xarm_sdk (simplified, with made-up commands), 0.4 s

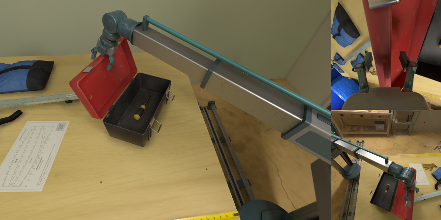R 1127 -167 287, 47 2 -88, -88 -4 -47, 70. Base. Camera 611 403 775, 21 -63 -75, -93 -37 5
arm.set_servo_cartesian([1127.1, -167.1, 287.5, -151.8, 0.2, -87.5])
arm.set_gripper_position(620)
base.move(0.0, 0.0, 0.0)

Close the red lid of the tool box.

arm.set_servo_cartesian([1089.9, -168.4, 289.8, -145.8, 0.1, -87.5])
base.move(-0.1, 0.1, 0.0)
